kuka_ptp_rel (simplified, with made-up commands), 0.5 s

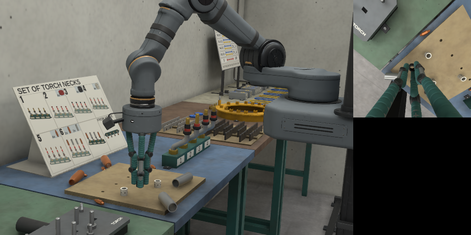R joints 8 -64 49 101 -9 34 137, 436 300 57, 1 1 -100, 100 1 1, 18. Torso joints 888. Base. Camera -125 1324 475, 40 -89 -21, -91 -42 3

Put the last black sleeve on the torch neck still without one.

PTP_REL {A1 9.11, A2 -1.70, A3 -15.69, A4 12.21, A5 -1.09, A6 4.11, A7 -8.55}
GRIP(14.3)
